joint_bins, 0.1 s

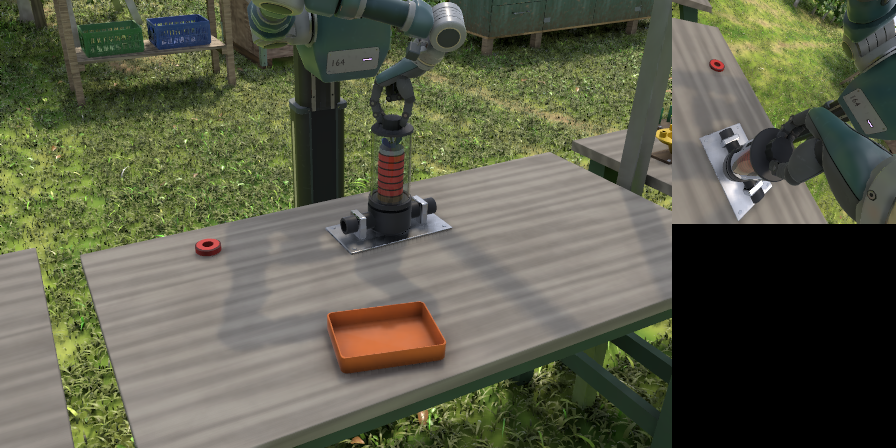R joints 115 14 -111 99 -44 101 39, 388 -8 265, 1 2 -100, -81 -59 -1, 34, tips 17 21 124, 24 70 125, 5 70 125, -10 40 61, -21 40 55. Torso joints 674. Base. Camera 1605 -613 738, -82 32 -47, 37 93 -1

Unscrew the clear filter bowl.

129 124 133 138 109 134 98 51 128 125 129 128 129 129 129 129 128 128 128 128 128 128 128 128 128 128 128
